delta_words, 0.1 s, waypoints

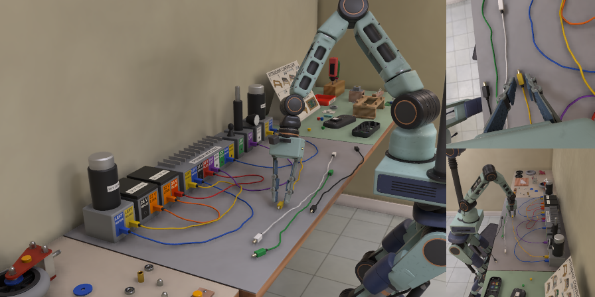R 157 628 1352, -15 93 -35, -92 0 40, 25. Base. Camera 661, -1 33 95, 100 3 0

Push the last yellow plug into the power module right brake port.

R down 10 tipaway 0 B500500500
